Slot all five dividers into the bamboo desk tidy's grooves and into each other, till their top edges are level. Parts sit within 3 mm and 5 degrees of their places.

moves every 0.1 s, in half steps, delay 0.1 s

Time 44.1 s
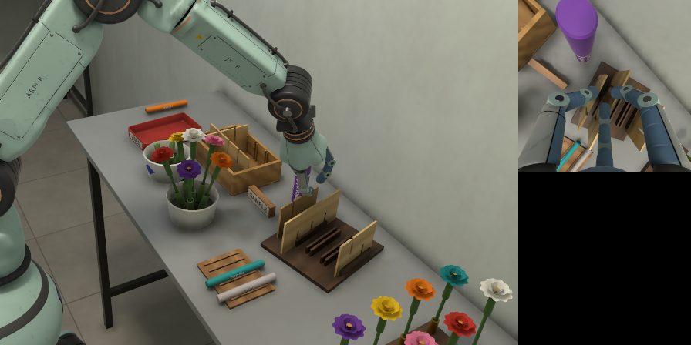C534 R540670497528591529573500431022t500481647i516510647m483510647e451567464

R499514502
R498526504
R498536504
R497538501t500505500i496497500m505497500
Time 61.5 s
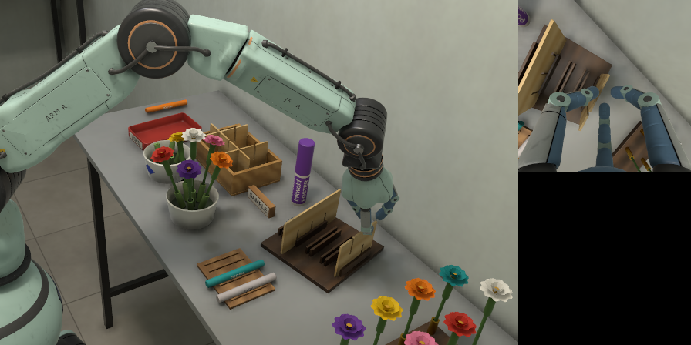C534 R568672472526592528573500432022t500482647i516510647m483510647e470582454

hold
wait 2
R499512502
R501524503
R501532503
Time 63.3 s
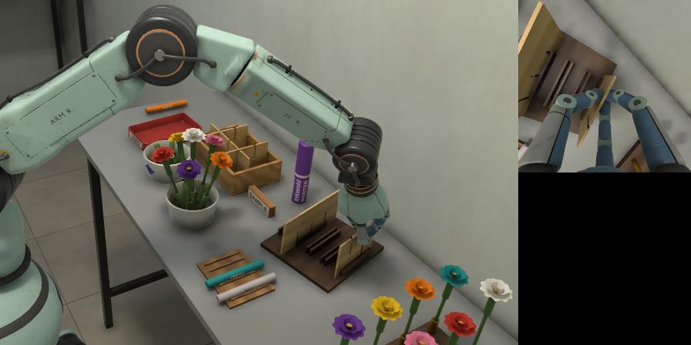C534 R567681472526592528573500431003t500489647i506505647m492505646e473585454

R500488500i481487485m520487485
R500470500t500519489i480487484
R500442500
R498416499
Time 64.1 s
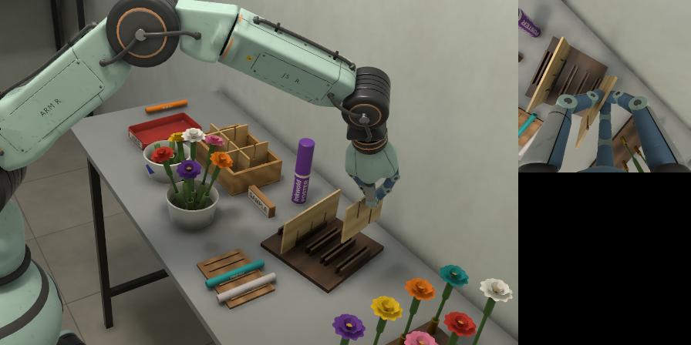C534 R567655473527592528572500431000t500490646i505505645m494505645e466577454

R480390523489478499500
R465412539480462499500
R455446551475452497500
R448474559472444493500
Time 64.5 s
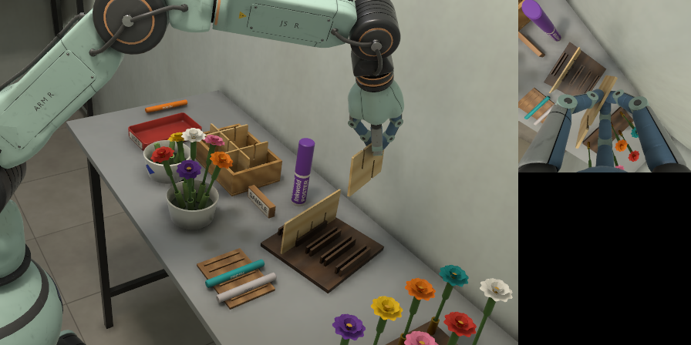C534 R563631477523594524583494444000t500490646i505505645m494505645e462573455

R445490562473440491500
R446494560477440488500
R445496558479438488500
R445496558484438488500
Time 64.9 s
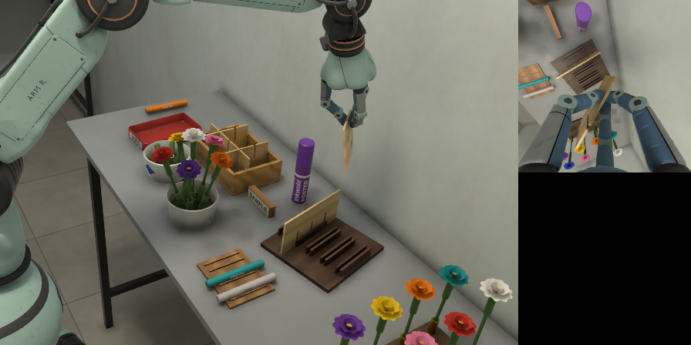C534 R551627490522596515597480487000t500490646i505505645m494505645e452567462

R444496559488438488500
R445498558493436488500
R445498558495434488500
R445498558497434492500
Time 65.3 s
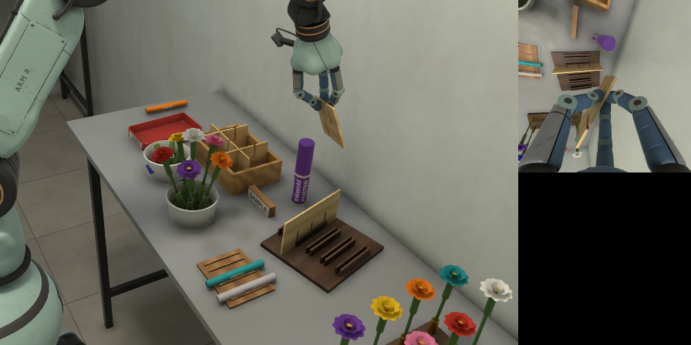C534 R539626502525595517589470535000t500490646i505505645m494505645e441561464

R447500558499436497500
R447500558499434502500
R449500558499434506500
R449502558498434513500
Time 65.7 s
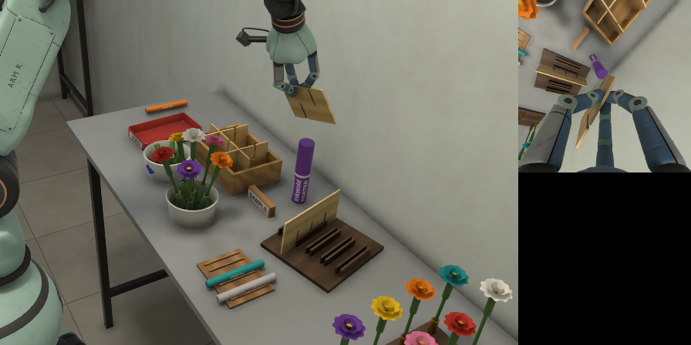C534 R526626515518595527560468573000t500490646i505505645m494505645e435558465

R452504557497436516500
R452506557492438521500
R452506557487438522500
R455506556483440521500
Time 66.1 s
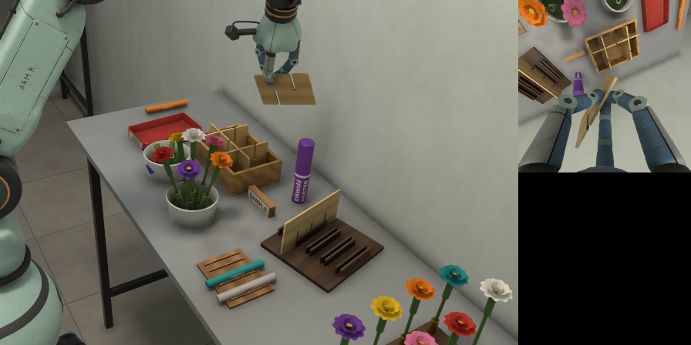C534 R514627527494596527522475594000t500490646i505505645m494505645e442563470

R455506556481440520500
R455510556480440519500
R456528554479440516500
R457548550478444514500
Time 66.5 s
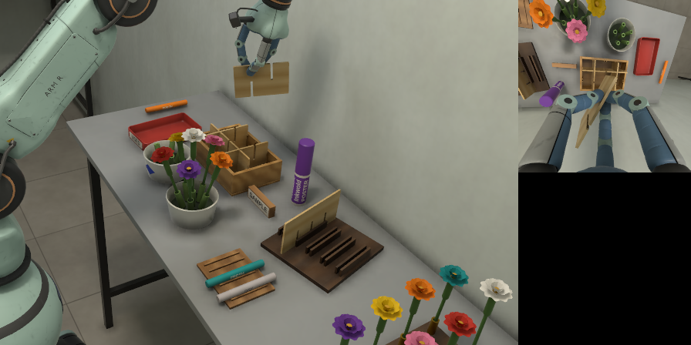C534 R504628539472596505479489597000t500490646i505505645m494505645e452576484

R464574540481454511500
R474594530486468506500
R488588516492482503500
R495574506
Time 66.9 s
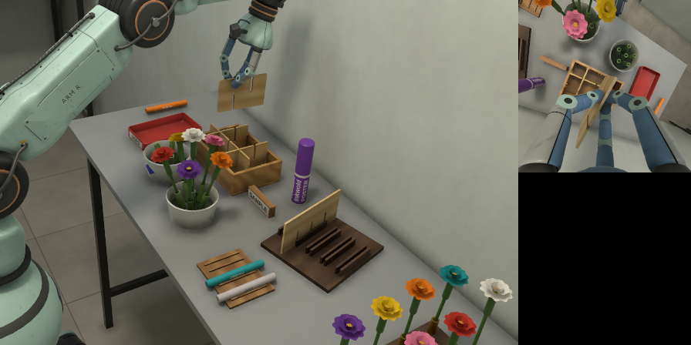C534 R496643547468593480447500585000t500490646i505505645m494505645e455589497

R500554500
R500536500
R502522501
R500514500
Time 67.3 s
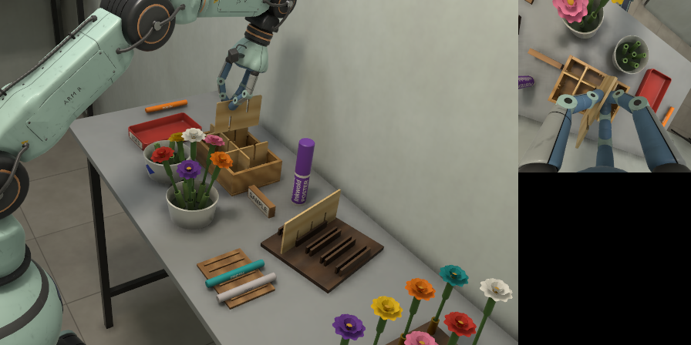C534 R495656548468592478445500583000t500490646i505505645m494505645e455591499

hold
hold
hold
R500500500500498500500
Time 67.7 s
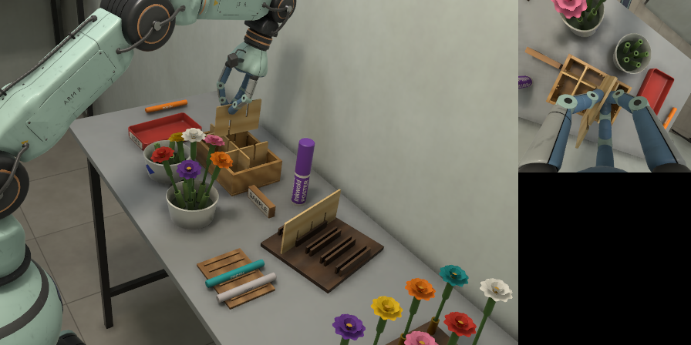C534 R495657548468592479445500583000t500490646i505505645m494505645e455591499

hold
hold
R500504500501498498500
R501510498500498496500
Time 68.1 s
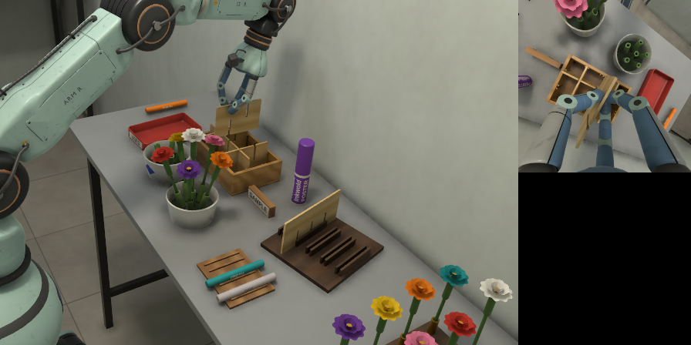C534 R495658548469592478444500583000t500490646i505505645m494505645e455591499

R501514498500496496500
R498518499500496496500
R500520500
R500520500
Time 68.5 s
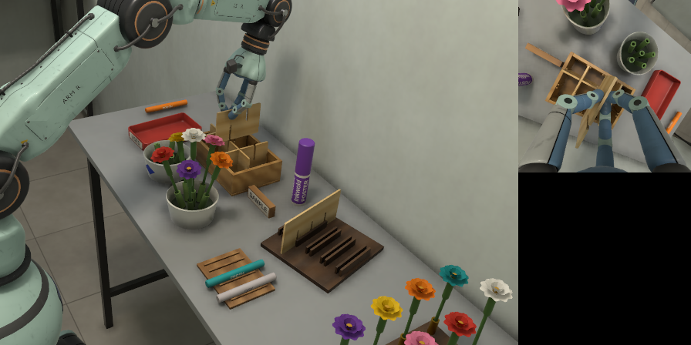C534 R495661547472593478442502581000t500490646i505505645m494505645e454590499

R500522500
R500522500
R500522500
R500520500
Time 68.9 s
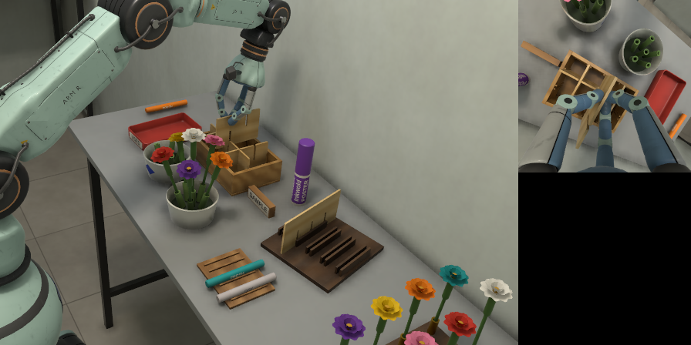C534 R495665547472593478442502581000t500490646i505505645m494505645e454590499

hold
hold
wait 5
R498506499
R497510501498502499500
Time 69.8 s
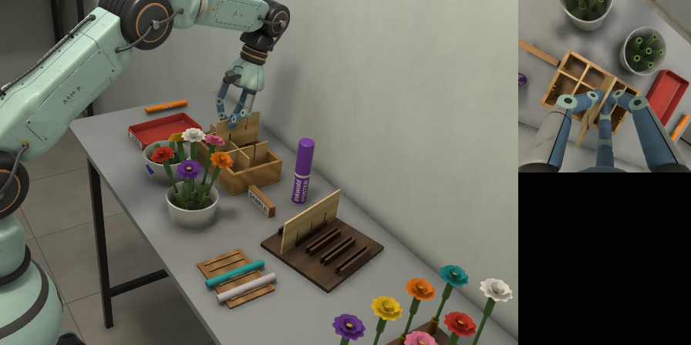C534 R495667547472593478442502581000t500490646i505505645m494505645e454591499

R497512501
R498516499
R500518500
R500520500
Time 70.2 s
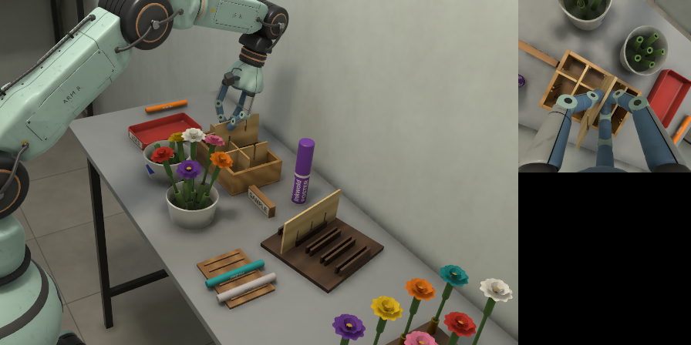C534 R495669547473593477443503582000t500490646i505505645m494505645e454591500

R502522501
R502526501499500502500
R502524501
R501520503
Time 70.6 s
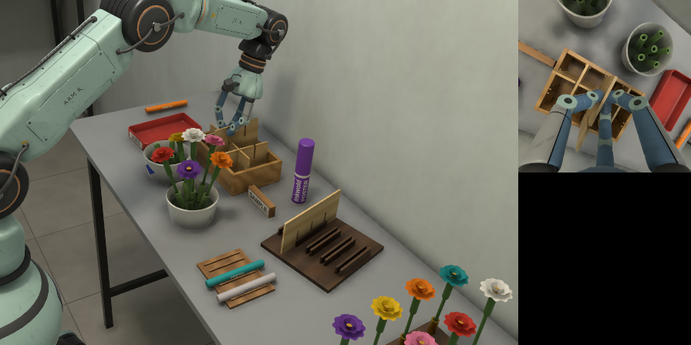C534 R494672547472593477443503582000t500490646i505504645m495505645e455592500

hold
R500508500
hold
hold
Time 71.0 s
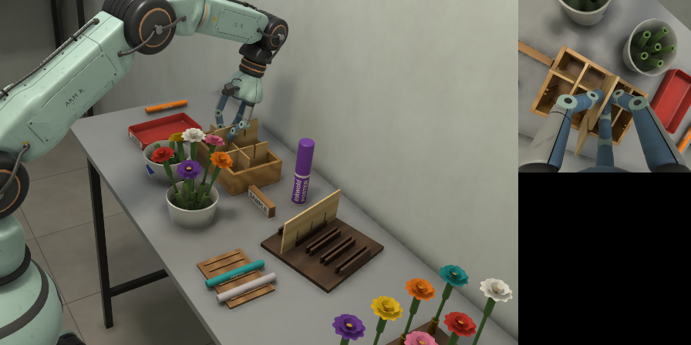C534 R495675547472593477443503582000t500490646i505504645m495504645e455593501

hold
Rt500517491i483488487m517489488
R500502500t500508495i492494493m507494494
R499500502t500498499i504501499m496501500
R498498504t500495500i508503501m492503502
R498488504t500495500
R499474502
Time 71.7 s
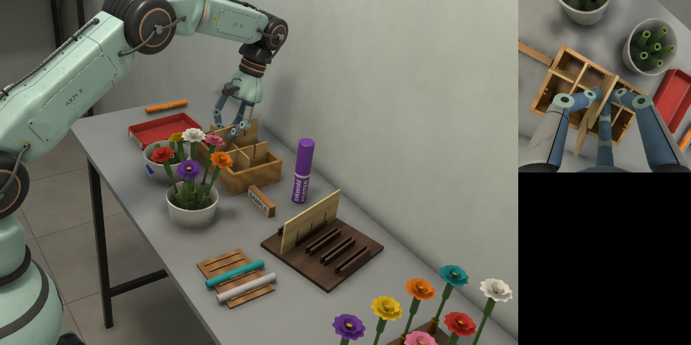C534 R494674548472593477443503582009t500486646i510506645m490506646e455593501

R500462500
R501454498
R501464489
R502484483t500501500
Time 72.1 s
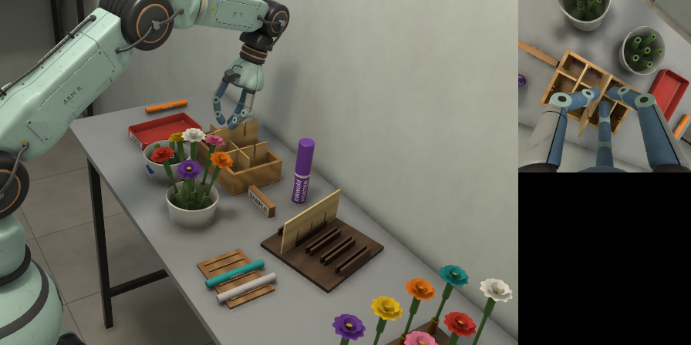C534 R495666548472593477443503582015t500484646i513507646m487507647e454591500

R502504487
R501516494
R499524497
R500526500
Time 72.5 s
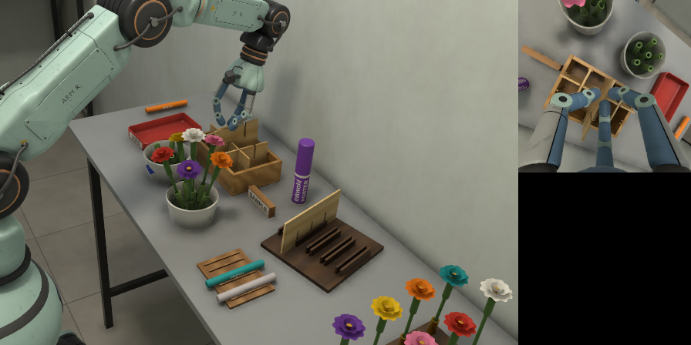C534 R495667545472593477443503582012t500485646i513507646m490506645e454589498

R500528500m495502502
R500530500m494503502
R500530500m493504503
R500528500m492504504
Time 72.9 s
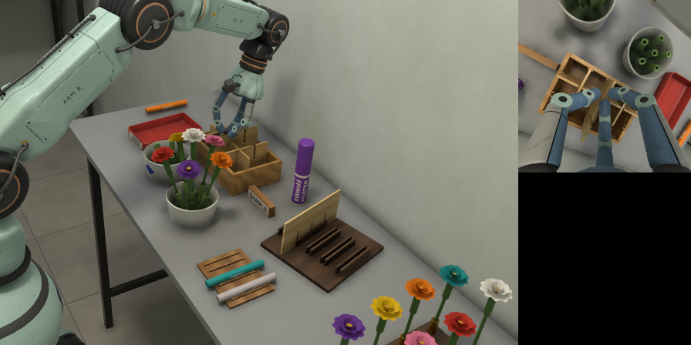C534 R495672545472593477443503582011t500485646i513507646m491505644e454590499

R500526500m491504504
R500522500m490505505
R500516500m490505505
Rm490505505
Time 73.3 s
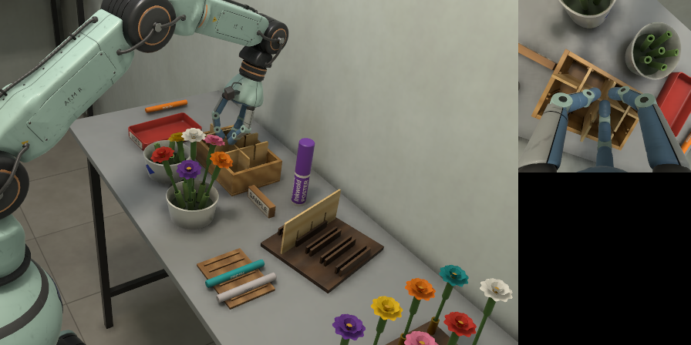C534 R495676545472593477443503582012t500485646i513507646m490506644e455592499

R498508499m488506505
Rm487506506
Rm487507506
Rm486507506
R500506500
R500496500m485508507
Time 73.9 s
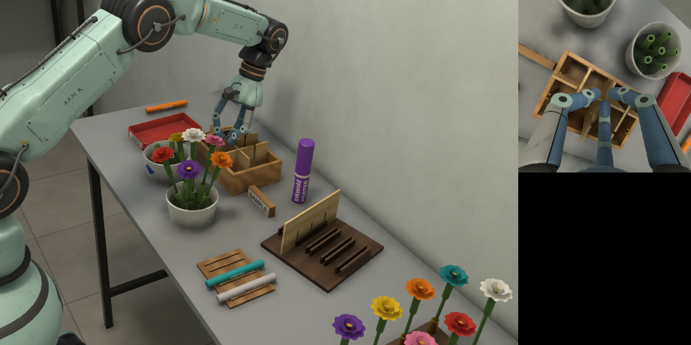C534 R495676545472593477443503582012t500485646i513507646m490506645e455592499

R499480502t500496500i504502500m481510506
R499452502m483509505
R501424498500504500500i503502500
R507400490500514500500m505497497
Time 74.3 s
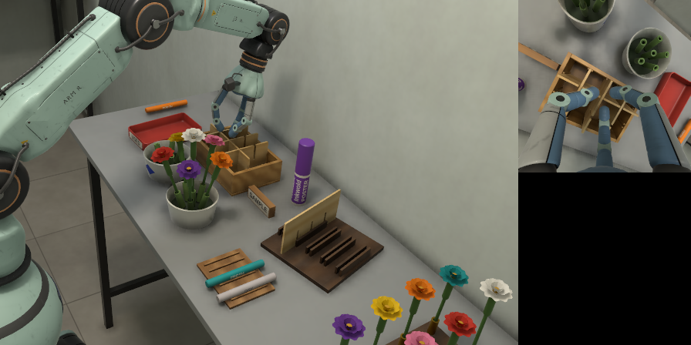C534 R495668545472593477443503582030t500481646i516509646m473515651e454590499

R514398480499526502500m511495496
R525418468498542504500m511494496
R533452460500554504500
R537478456501562503500
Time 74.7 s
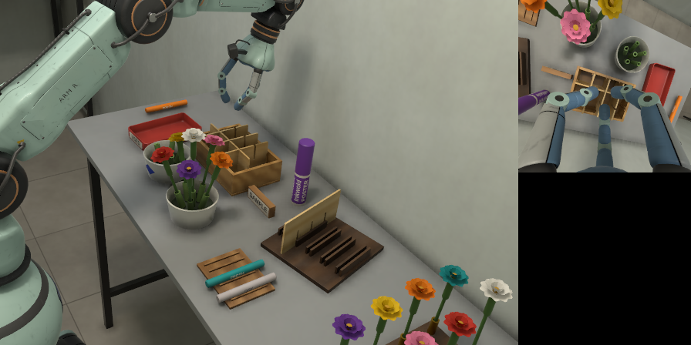C534 R500648539465593486470503595023t500481646i517510646m482510647e456585491

R537492451499566502500
R538500450499566502500
R537502451501564503500
R536500453502564501500
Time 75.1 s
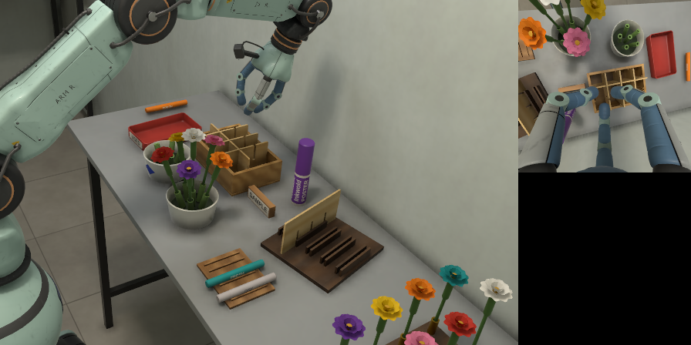C534 R507647531461592503513503599023t500481646i516510646m483509647e458581484

R536500453502566501500
R535500452502564501500
R535500452502564501500
R535500452502564501500
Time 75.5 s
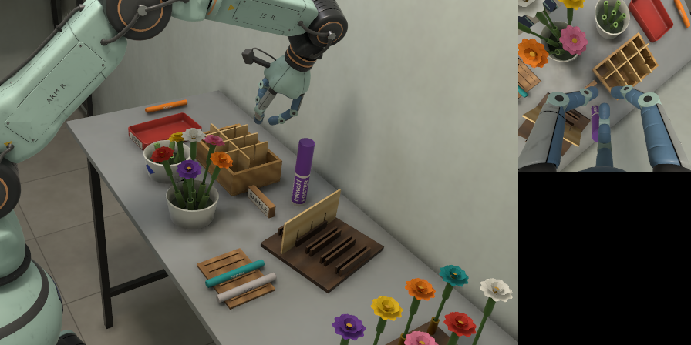C534 R515647521466591522559502581023t500481646i516510646m483509647e458576474

R534500454503564499500
R534500454503564499500
R534500454503566499500
R534500454503564499500
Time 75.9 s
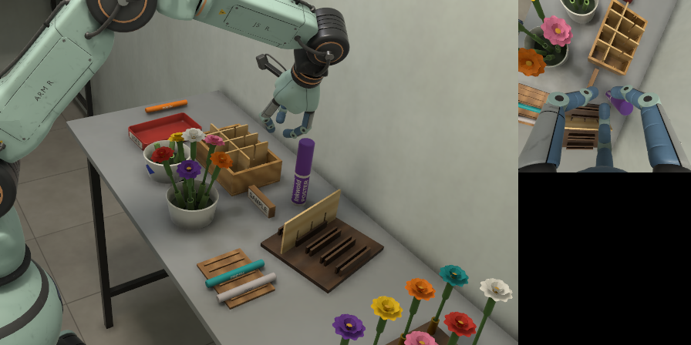C534 R523647511480591537590502543023t500481646i516510646m483509647e455570466

R534500454503564499500
R533500456503564499500
R533498456501566498500
R533500456501566498500
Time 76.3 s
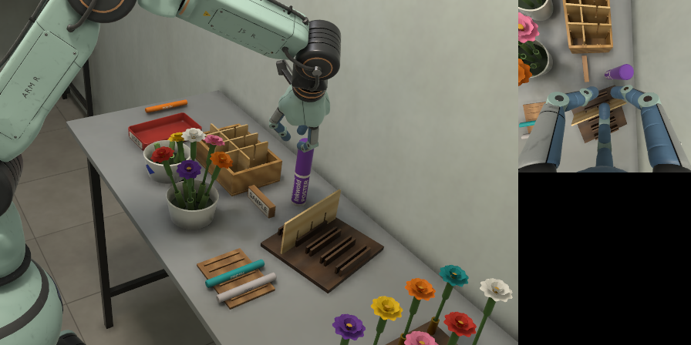C534 R532647501501590544600501495023t500481646i516510646m483509647e450565461

R533504456502564496500
R534516459502562496500
R532534462501560498500
R527562469501548498500
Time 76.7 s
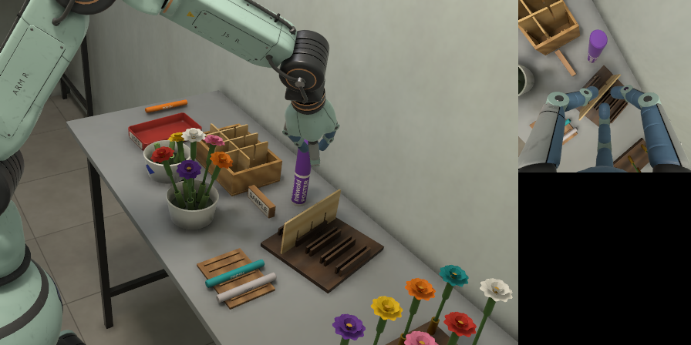C534 R540650492523589539586501449023t500481646i516510646m483509647e445562459

R517580479501534498500
R508580488499518497500
R502564496499506497500
R500544500500502500500
